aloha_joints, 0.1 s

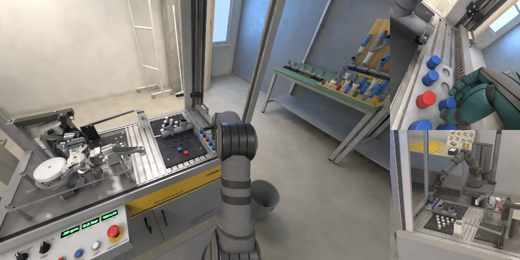R joints 26 34 -3 90 4 20 -3, 557 -248 26, 0 0 -100, 88 -47 0, 24, tips 12 21 105, 18 58 105, 4 58 105. Torso joints 496. Base. Camera 17 122 619, 69 -33 -65, -43 -90 0
[0.448, 0.585, -0.051, 1.573, 0.074, 0.340, -0.052, 0.30, 0.012, 0.021, 0.105, 0.018, 0.058, 0.105, 0.004, 0.058, 0.105, 0.496, 0.000, 0.000, 0.000]

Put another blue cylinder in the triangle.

[0.449, 0.595, -0.049, 1.576, 0.074, 0.328, -0.053, 0.19, 0.012, 0.026, 0.105, 0.018, 0.054, 0.105, 0.004, 0.054, 0.105, 0.496, 0.000, 0.000, 0.000]
